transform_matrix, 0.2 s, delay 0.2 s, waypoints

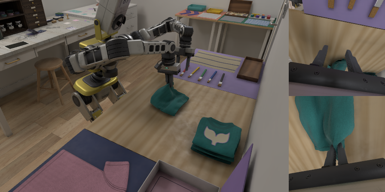R 397 99 81, 13 2 -99, -98 -16 -13, 7. L 362 280 102, 13 -28 -95, 99 14 10, 48. Base. Camera 909 -738 660, -53 64 -56, 77 64 1
right matrix: 0.159 -0.979 0.127 0.397 -0.987 -0.157 0.020 0.099 0.000 -0.128 -0.992 0.081; gripper: 0.007
left matrix: -0.107 0.985 0.135 0.362 0.949 0.141 -0.280 0.280 -0.295 0.098 -0.950 0.102; gripper: 0.048
base: 0.000 0.000 0.000

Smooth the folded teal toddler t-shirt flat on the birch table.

right matrix: 0.159 -0.976 0.151 0.417 -0.987 -0.157 0.022 0.100 0.002 -0.153 -0.988 0.093; gripper: 0.006
left matrix: -0.106 0.984 0.146 0.362 0.951 0.143 -0.276 0.279 -0.292 0.110 -0.950 0.101
